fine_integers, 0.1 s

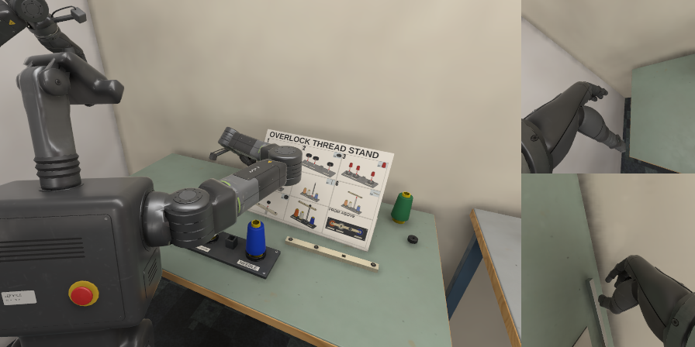R 670 -404 793, -5 -55 -83, 100 -7 -1, 17, tips 15 24 124, 15 69 125, 6 43 75, -10 40 66, -22 39 60. L 517 134 1180, 0 0 -100, -100 0 0, 96, tips 15 12 123, 21 -106 124, 4 -106 125, -13 -107 122, -28 -104 102. Base. Camera -381 -319 1333, 88 -9 -47, -9 -100 1
67000,-40403,79314,19602,18347,-6005,1671,1468,2445,12403,1509,6888,12530,640,4343,7454,-976,4020,6645,-2163,3897,5994,51725,13381,117976,22215,-22205,-45,9600,1508,1199,12309,2108,-10566,12424,399,-10620,12530,-1252,-10689,12155,-2813,-10439,10221,0,0,0

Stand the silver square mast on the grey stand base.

67140,-40646,79032,19700,18204,-6089,1699,1500,2378,12422,1503,6839,12506,635,4341,7462,-982,4026,6571,-2080,3924,5948,51718,13378,117981,22205,-22196,-36,9600,1508,1199,12309,2108,-10566,12424,399,-10620,12530,-1252,-10689,12155,-2813,-10439,10221,-8,-2,1
